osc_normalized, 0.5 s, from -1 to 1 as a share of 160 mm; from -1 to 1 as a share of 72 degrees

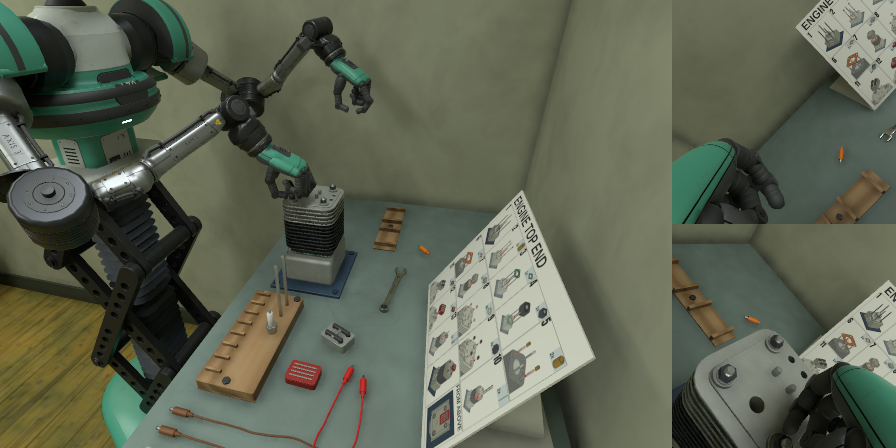R 437 29 210, 0 0 -100, 94 34 0, 6, tips 17 32 107, 18 63 108, 6 43 74, -10 40 66, -21 39 60. L 503 304 335, 0 0 -100, -98 18 0, 10, tips 18 -29 106, 18 -64 108, 7 -44 74, -10 -40 66, -21 -39 59. Base. Camera 747 -676 582, -25 83 -49, 96 28 -1

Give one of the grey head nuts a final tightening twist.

[0.000, 0.000, 0.000, 0.000, 0.000, 0.000, 0.99, 0.005, 0.037, 0.002, 0.008, -0.050, 0.002, 0.000, 0.000, 0.000, 0.000, 0.000, 0.000, 0.000, 0.000, 0.000, 0.000, 0.000, 0.000, 0.000, 0.000, 0.000, 0.79, 0.000, 0.000, 0.000, 0.000, 0.000, 0.000, 0.000, 0.000, 0.000, 0.000, 0.000, 0.000, 0.000, 0.000, 0.000, 0.000, 0.000, 0.000]
